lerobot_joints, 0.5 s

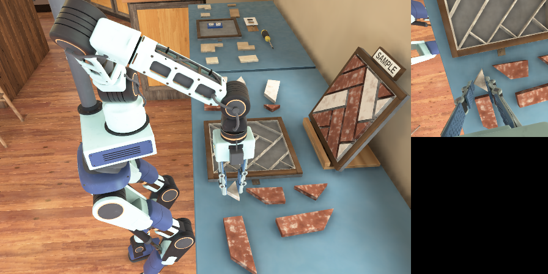R joints -69 -40 -110 114 -45 59 -98, 257 -369 925, 0 -1 -100, 98 -21 0, 31. Torso joints 321. Base. Camera 2 -933 1609, 24 74 -63, 94 -33 -3
{"j1.pos": -68.8, "j2.pos": -40.0, "j3.pos": -110.4, "j4.pos": 113.8, "j5.pos": -45.1, "j6.pos": 59.1, "j7.pos": -97.6, "grip.pos": 23, "t1.pos": 320.9, "forward.pos": 0.0, "left.pos": 0.0, "turn_left.pos": 0.0}

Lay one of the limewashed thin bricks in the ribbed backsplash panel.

{"j1.pos": -71.6, "j2.pos": -27.9, "j3.pos": -113.6, "j4.pos": 118.3, "j5.pos": -31.9, "j6.pos": 54.3, "j7.pos": -63.0, "grip.pos": 15, "t1.pos": 321.5, "forward.pos": 0.0, "left.pos": 0.0, "turn_left.pos": 0.0}
